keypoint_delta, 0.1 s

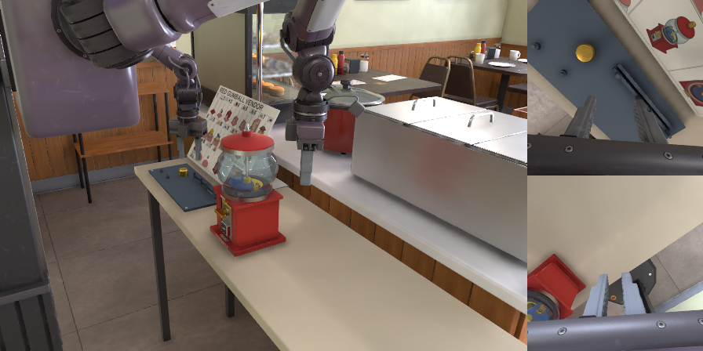R 88 352 828, -2 100 -3, -3 -3 -100, 16. L -232 513 1372, 0 100 0, 97 0 -25, 46. Base. Camera 618, 1 39 92, 100 -1 0

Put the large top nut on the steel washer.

R500500500500500500500500500 L480527535501501510498501492 B500500500
